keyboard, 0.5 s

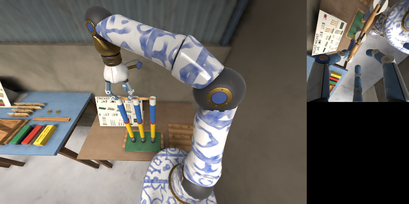R -132 316 326, 1 100 0, -3 0 -100, 49, tips 0 -34 146, 28 16 150, -28 16 149. Base. Camera 918, 0 75 66, 100 0 0

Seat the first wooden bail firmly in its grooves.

> d1 f22 w2 q1 x14 index -8 -5 -1 middle 9 -5 -1
